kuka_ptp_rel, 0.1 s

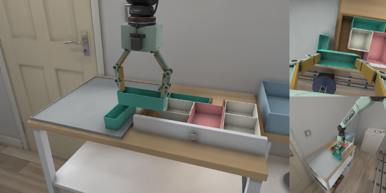R joints 12 47 91 1 42 -13, 866 -167 149, 0 2 -100, 1 -100 -2, 154. Torso joints 186. Base. Camera 147 -441 493, 85 31 -43, 34 -94 -1

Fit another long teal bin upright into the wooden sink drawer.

PTP_REL {A1 1.16, A2 0.53, A3 -1.25, A4 -0.05, A5 0.74, A6 -1.12}
GRIP(153.8)
